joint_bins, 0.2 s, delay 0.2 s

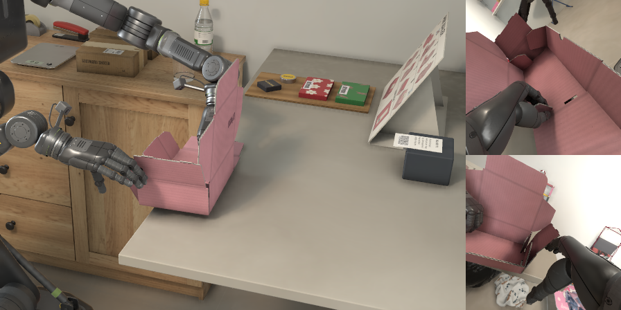R joints -9 9 -13 127 -8 -50 29, 429 -147 924, 50 20 -84, 87 -12 48, 96, tips 15 -12 123, 16 104 124, 4 107 125, -12 107 122, -28 104 102. L joints 57 28 -64 64 92 -61 -66, 539 116 860, 9 -1 -100, -9 100 -2, 0, tips 15 -40 125, 21 -52 124, 4 -52 125, -13 -52 121, -25 -50 109. Torso joints 362. Base. Camera 998 -1362 1680, -23 86 -46, 96 28 4

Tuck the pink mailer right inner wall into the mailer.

147 135 120 116 131 115 138 255 128 128 128 129 128 128 128 128 128 128 128 128 128 128 128 128 128 128 129 127 128 129 0 128 128 128 128 128 128 128 128 128 128 128 128 128 128 128 128 128 128 128
